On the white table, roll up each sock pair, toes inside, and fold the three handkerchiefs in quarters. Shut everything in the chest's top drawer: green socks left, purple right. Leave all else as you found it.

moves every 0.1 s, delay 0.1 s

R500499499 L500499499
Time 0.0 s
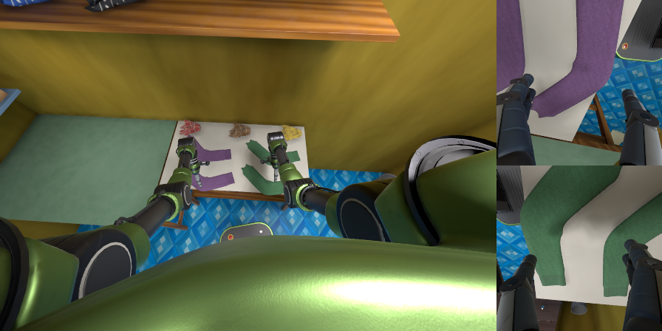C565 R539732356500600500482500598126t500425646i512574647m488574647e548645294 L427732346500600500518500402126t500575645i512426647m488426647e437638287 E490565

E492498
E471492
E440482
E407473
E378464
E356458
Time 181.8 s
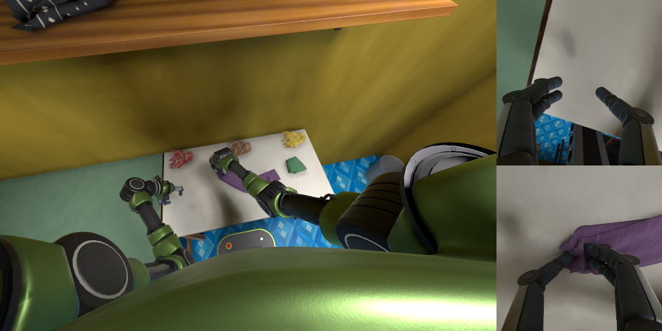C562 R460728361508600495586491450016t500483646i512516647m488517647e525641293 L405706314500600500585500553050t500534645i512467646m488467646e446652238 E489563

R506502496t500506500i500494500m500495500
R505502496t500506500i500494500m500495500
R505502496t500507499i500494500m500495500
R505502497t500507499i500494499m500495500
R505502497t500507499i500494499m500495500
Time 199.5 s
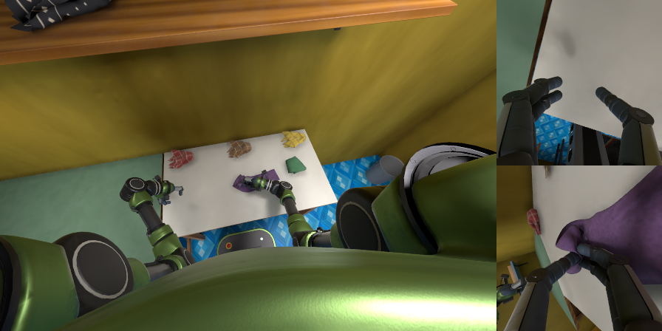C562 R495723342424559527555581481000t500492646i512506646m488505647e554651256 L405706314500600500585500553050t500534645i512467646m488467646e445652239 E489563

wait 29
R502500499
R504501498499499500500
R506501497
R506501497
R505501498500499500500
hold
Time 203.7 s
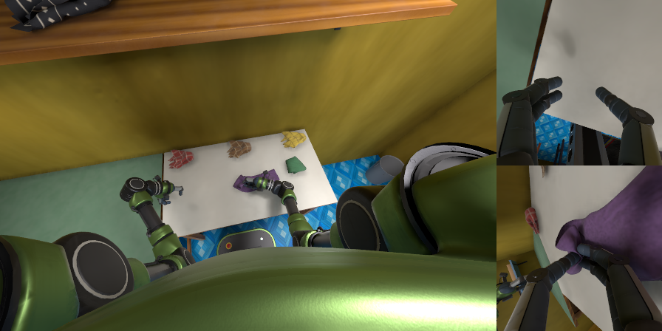C562 R497724341425561525558579481000t500492646i512506646m488505647e554651255 L405706314500600500585500553050t500534645i512467646m488467646e445652238 E489563

R505496497493500479500t500483500i500518500m500518500
R506496497493500477500t500481501i500518501m500519501
R506496497493500476500t500490501i500510501m500510501
R506497498493500476500i500503500m500504500
R506497498492500477500
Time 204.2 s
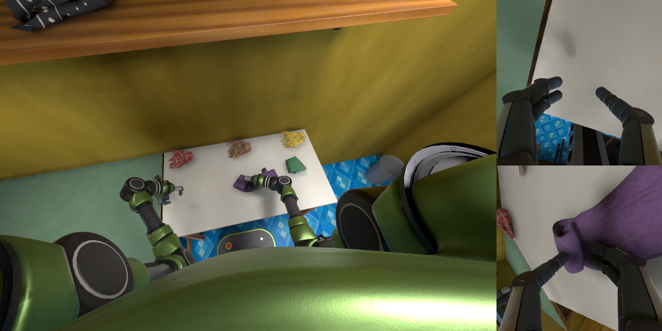C562 R500724340446582517578557475033t500474645i512524647m488524647e556651248 L405706314500600500585500553050t500534645i512467646m488467646e445652239 E489563

R506497499492500477500
R506497498492500477500t500501500
R505497498492500476500
R504497498493501476500
R502496499493501478500
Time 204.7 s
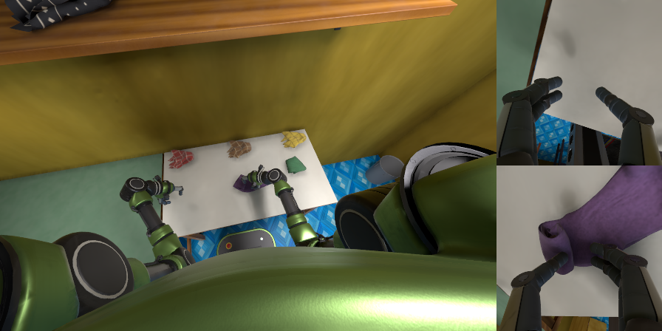C562 R502723339475597507592526470032t500475646i512524646m488524647e557651251 L405706314500600500585500553050t500534645i512467646m488467646e445652239 E489563

R500496500494501481500
R500497501496500487500
R500498500
R501499499499500497500
hold
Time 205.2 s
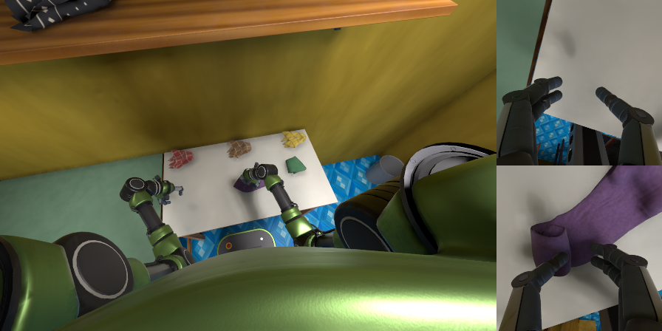C562 R503722339496600501595504469032t500475646i512524646m488524647e556651255 L405706314500600500585500553050t500534645i512467646m488467646e445652238 E489563

hold
hold
hold
R500496500500500499500t500498500i500502500m500501500
R499491500499500497500t500497500i500503500m500503500
R496485501498501494500
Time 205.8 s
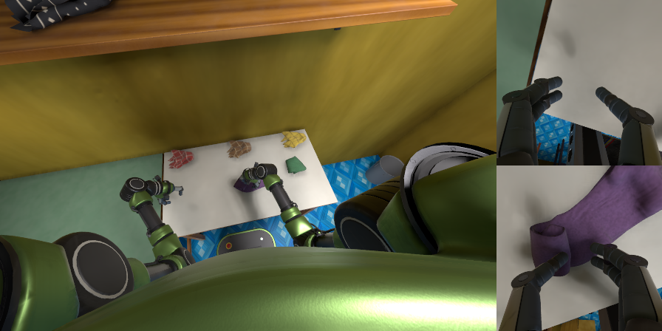C562 R503721339498600500595502469036t500473646i512526646m488526647e556651255 L405706314500600500585500553050t500534645i512467646m488467646e445652239 E489563

R493483501497502492500
R488485504497503490500
R483490506496503489500
R480494507496503490500
R478497507496503491500
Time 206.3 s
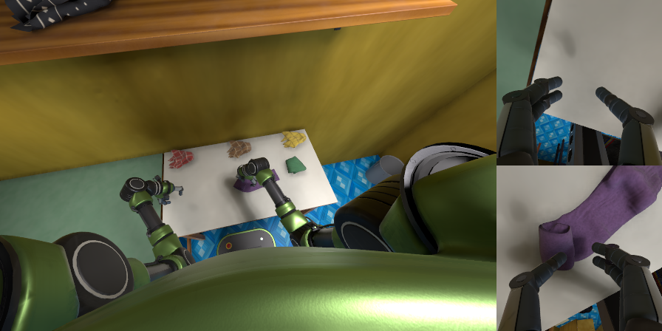C562 R498716341512599495593487465038t500472646i512527646m488527647e552652263 L405706314500600500585500553050t500534645i512467646m488467646e445652239 E489563

R478498507497503492500
R479499507498502493500
R482499506498502495500
R485499505498501496500
hold
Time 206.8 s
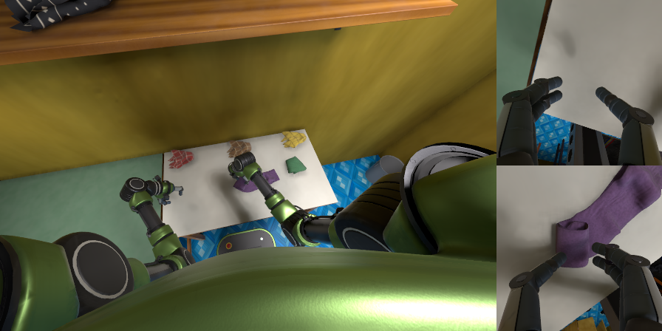C562 R491716343520598492591479463038t500472646i512527646m488527647e546651271 L405706314500600500585500553050t500534645i512467646m488467646e446652238 E489563

hold
hold
hold
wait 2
R497505499501506501500t500499500i500501500m500501500
R495511499502511502500
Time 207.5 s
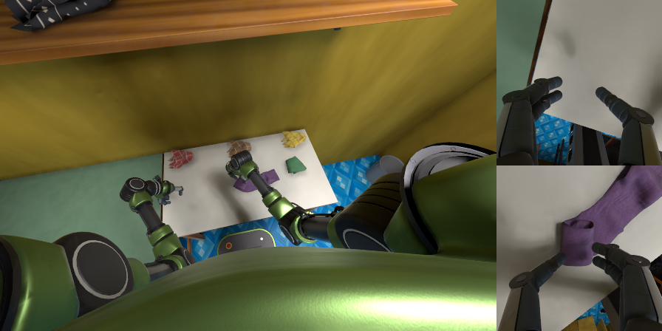C562 R489716344521597491590478462038t500472646i512527646m488528647e545650273 L405706314500600500585500553050t500534645i512467646m488467646e445652238 E489563

R494517499502511502500t500499500
R496519500
R498519500
R500519500
R500514500
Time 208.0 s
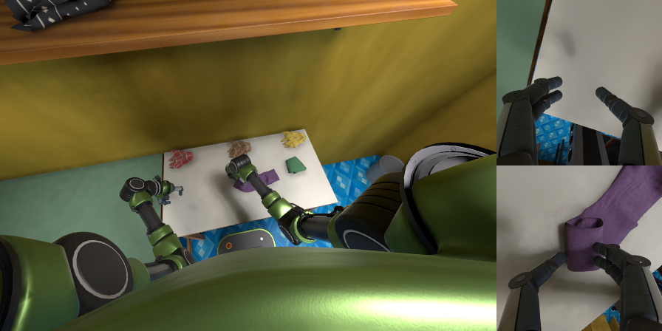C562 R487724344518598491586480454040t500471646i512528646m488528647e544650273 L405706314500600500585500553050t500534645i512467646m488467646e445652238 E489563

R500507500500500500500
hold
hold
R501500499
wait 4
R501501499
R501502499
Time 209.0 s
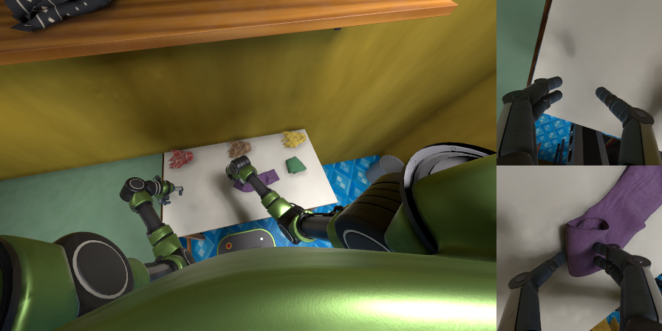C562 R487726344518598491586479454040t500471646i512528646m488528647e544650274 L405706314500600500585500553050t500534645i512467646m488467646e445652238 E489563

hold
R500502500
R500502500
R500503500
R501503499i500501500m500499500
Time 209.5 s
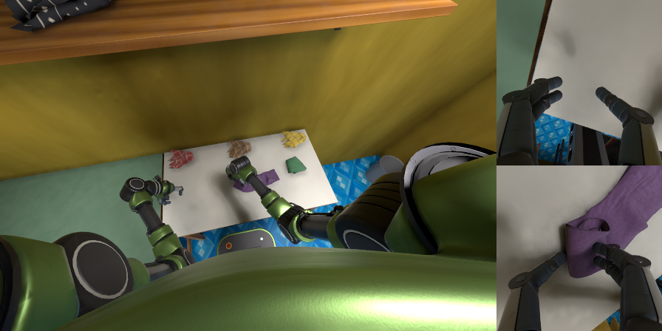C562 R487727344518598490586479454040t500471646i512528646m488529647e543650274 L405706314500600500585500553050t500534645i512467646m488467646e445652238 E489563

R501503499
R501503499
R501499499
R501499499
Rt500499500
hold
Ri500500501
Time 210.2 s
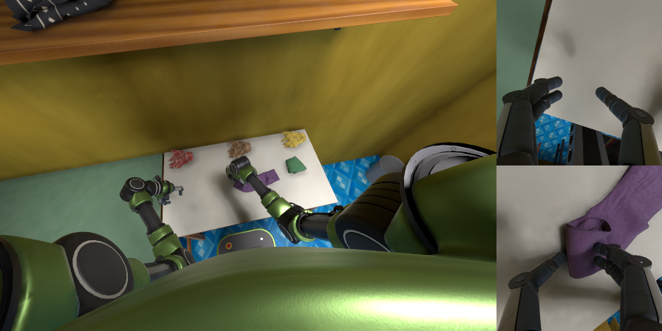C562 R487727344518598490586479454041t500471645i512528647m488528647e543650274 L405706314500600500585500553050t500534645i512467646m488467646e445652238 E489563

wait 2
R502500498t500503500i500497500m500497500
R503500498t500505500i500494500m500495500
R504500497499500499500t500505500m500495500
R504500497498500498500t500505500i500494500m500495500
R504500497498500496500t500505500i500494500m500495500
R504500498497500495500t500505500i500494500m500495500
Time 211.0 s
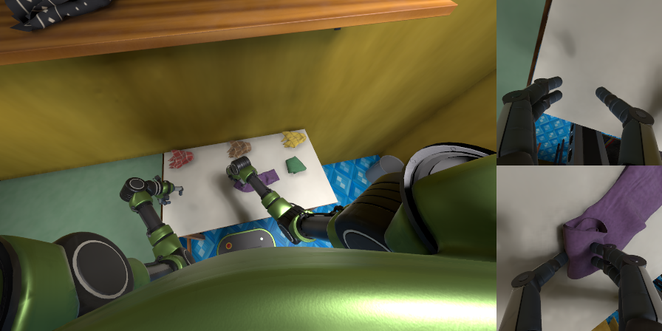C562 R488727343520597489586477454029t500477645i512522647m488523647e543650274 L405706314500600500585500553050t500534645i512467646m488467646e445652239 E489563

R504500498497500494500t500505500i500494500m500495500
R504500498497500495500t500505500i500494499m500495500
R505499497501500503500t500505500i500493499m500495500
R506497496506500511500t500506500m500495500
R507496495510500518500t500506500i500494500m500494500
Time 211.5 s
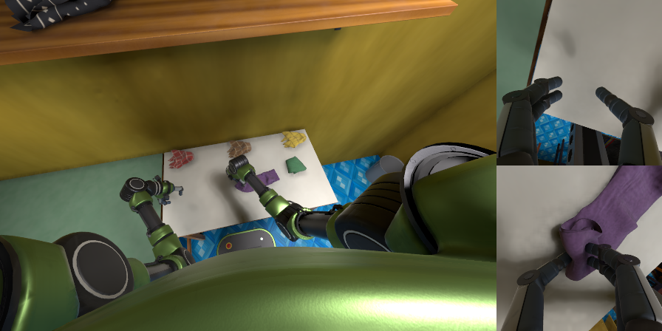C562 R490727343524596487585473455017t500483646i512516647m488518647e544650273 L405707314501600500585500553050t500534645i512467646m488467646e446652238 E489563

R508496495512500522500t500506500i500494500m500494500
R508497495513500523500t500507499i500493499m500493499
R507498496513500524500t500502499i500492499m500492499
R506498497513500524500i500497499m500492499
R505498497513501523500t500508497i500494498m500494498
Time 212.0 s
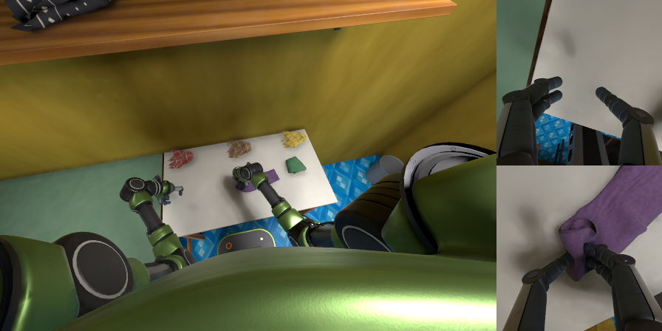C562 R491725342491600504588509454012t500484647i512512648m488513648e554652259 L405706314500600500585500553050t500534645i512467646m488467646e445652239 E489563

R504499498510501517500t500519492i500488494m500489494
R503499499507501511500t500526487i500482491m500483491
Rt500527485i500480490m500481490
R500500500m500482492
Rt500526486i500481491m500482492
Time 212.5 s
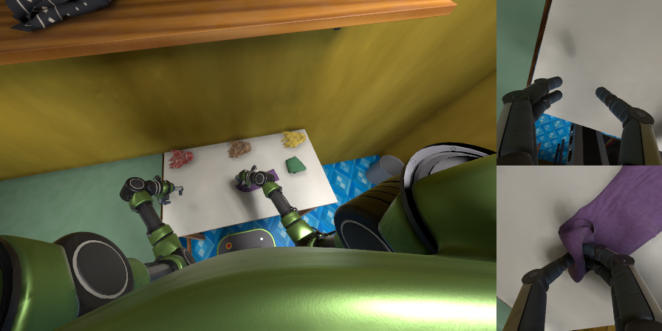C562 R492725341476596513585527455006t500487646i512510646m488511646e558651252 L405706314500600500585500553050t500534645i512467646m488467646e445652239 E489563

hold
hold
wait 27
R501498499501499502500
R502496498502498504500
R504492497504495508500
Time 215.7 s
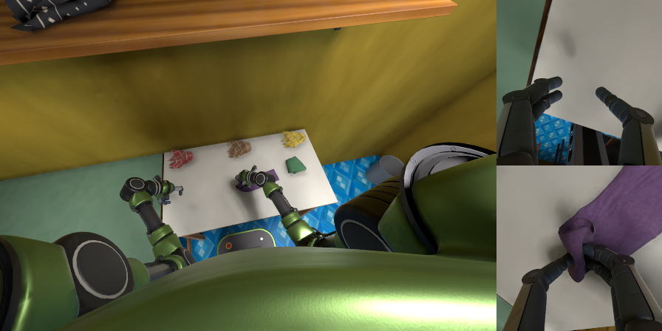C562 R492725341474596513585529455006t500487646i512510646m488511646e558651252 L405706314500600500585500553050t500534645i512467646m488467646e445652239 E489563

R505490497505493510500
R507489497506490513500
R509489498506488514500
R511490498506487515500
R513491499505486515500
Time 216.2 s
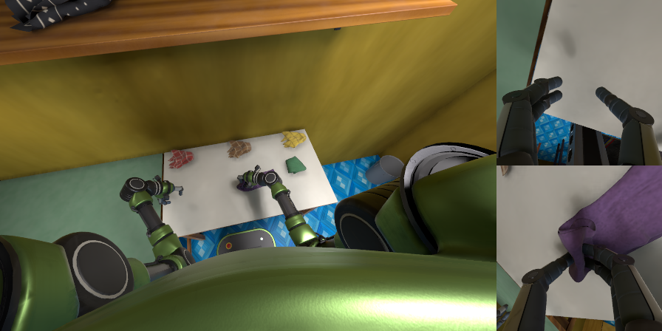C562 R495721340457589515584545469006t500487646i512510646m488511646e557651249 L405706314500600500585500553050t500534645i512467646m488467646e445652239 E489563

R514493500504485514500
R516495501504485514500
R516498502503485514500
R516500503503485514500
R516502503502484514500
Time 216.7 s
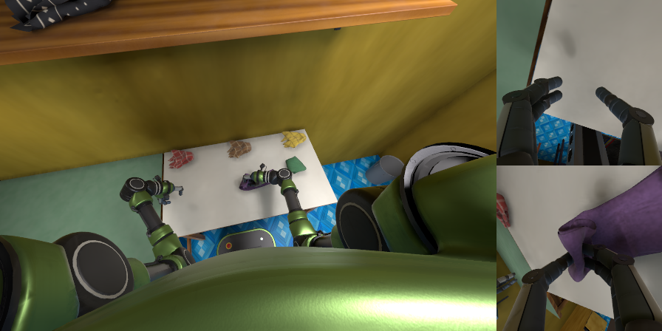C562 R500719341438578508577562488006t500487646i512510646m488511646e554651255 L405706314500600500585500553050t500534645i512467646m488467646e445652239 E489563

R517503504501484514500
R517505504501485513500
R516505504500485512500
R515506504500486510500
R514506505500487508500
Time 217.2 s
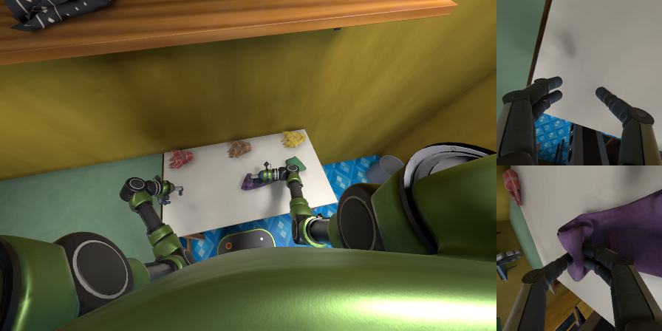C562 R506721342425566495565575504006t500487646i512510646m488511646e554651273 L405706314500600500585500553050t500534645i512467646m488467646e445652238 E489563

R511506504500490506500
R508504503499493504500
R505502501
R503500501500498501500
R501500499
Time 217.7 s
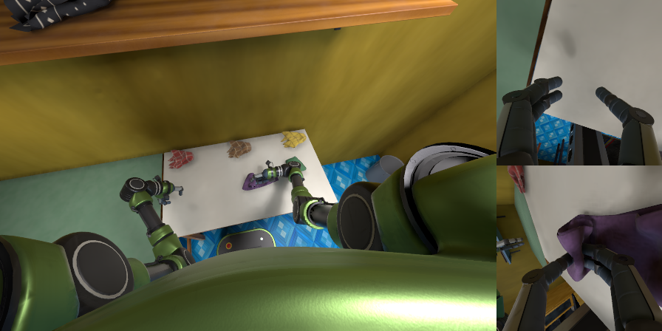C562 R509722343422561487560579509006t500487646i512510646m488511646e556648285 L405706314500600500585500553050t500534645i512467646m488467646e445652238 E489563

hold
hold
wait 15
R503498501501496495500t500523488i500484493m500485493
R505496502502493489500t500509494i500496497m500496497
R507496503503494484500t500491499i500511500m500511500
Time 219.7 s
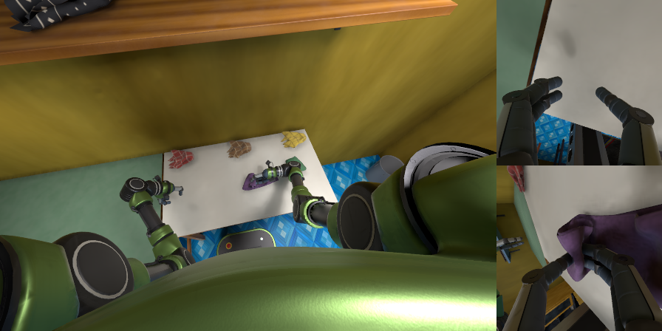C562 R509722344424563486562578511006t500487646i512510646m488511646e556648286 L405706314500600500585500553050t500534645i512467646m488467646e445652238 E489563

R509496502504496481500t500484500i500517500m500517501
R510496501505498479500t500482501i500517501m500517501
R511496501505499477500t500488501m500510501
R512496502505500476500t500496500i500504500m500504500
R512497503506501476500t500501500m500501500
